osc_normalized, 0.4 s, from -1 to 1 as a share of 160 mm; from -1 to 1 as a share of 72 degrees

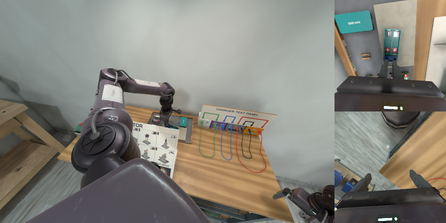R 563 -174 82, 0 0 -100, 0 100 0, 110. L 413 525 72, 0 0 -100, -86 -51 0, 12. Base. Head 55 43. Camera 104 71 705, 42 60 -68, 82 -57 0

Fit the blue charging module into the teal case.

[0.001, 0.000, 0.000, 0.000, 0.000, 0.000, -1.00, -0.003, -0.014, -0.027, 0.057, 0.085, -0.002, 0.99, 0.000, 0.000, 0.000, 0.000, 0.000]
